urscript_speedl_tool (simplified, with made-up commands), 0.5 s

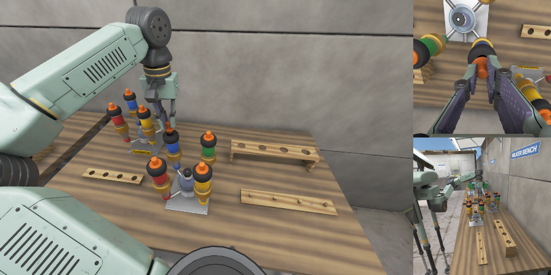R -120 294 399, 0 100 0, -100 0 7, 13. Base. Head 8 42. Camera 590, 0 67 74, 100 0 0

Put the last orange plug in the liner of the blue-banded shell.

speedl(in_tool([0.000, 0.000, 0.041, 0.00, 0.00, 0.00]), a=5)
rq_move(239)
set_base([0.000, 0.000, 0.000])
set_head([0.00, 0.00])
